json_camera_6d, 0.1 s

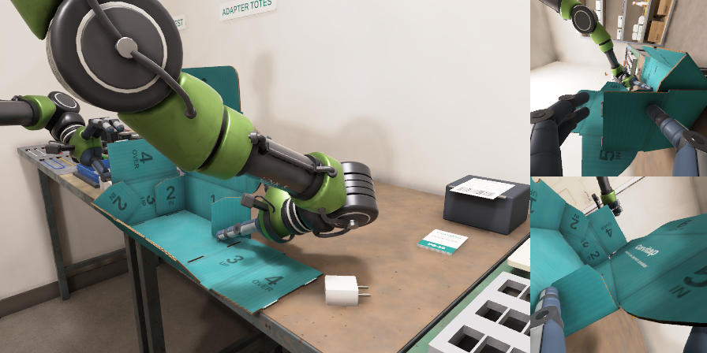R -48 24 697, -62 -30 73, 38 -92 -7, 126, tips 0 -91 137, 12 100 130, -12 102 129. L -306 -50 782, 80 15 -59, 2 96 27, 79, tips 0 49 145, 12 -48 146, -12 -48 146. Base. Camera 299, -3 -97 -26
{"right": {"position": [-0.048, 0.024, 0.697], "rotation": [-0.692, -0.233, -0.683, 0.376, -0.924, -0.066], "gripper": 0.126, "thumb": [0.000, -0.091, 0.137], "index": [0.012, 0.100, 0.130], "middle": [-0.012, 0.102, 0.129]}, "left": {"position": [-0.306, -0.050, 0.782], "rotation": [-0.604, 0.223, -0.765, 0.020, 0.964, 0.265], "gripper": 0.079, "thumb": [0.000, 0.049, 0.145], "index": [0.012, -0.048, 0.146], "middle": [-0.012, -0.048, 0.146]}, "base": [0.000, 0.000, 0.000]}

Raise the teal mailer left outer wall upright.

{"right": {"position": [-0.050, 0.031, 0.698], "rotation": [-0.703, -0.215, -0.678, 0.358, -0.931, -0.076], "gripper": 0.126, "thumb": [0.000, -0.111, 0.116], "index": [0.012, 0.103, 0.127], "middle": [-0.012, 0.103, 0.128]}, "left": {"position": [-0.297, -0.042, 0.774], "rotation": [-0.602, 0.222, -0.767, 0.025, 0.965, 0.260], "gripper": 0.080, "thumb": [0.000, 0.049, 0.145], "index": [0.012, -0.048, 0.146], "middle": [-0.012, -0.048, 0.146]}, "base": [0.000, 0.000, 0.000]}
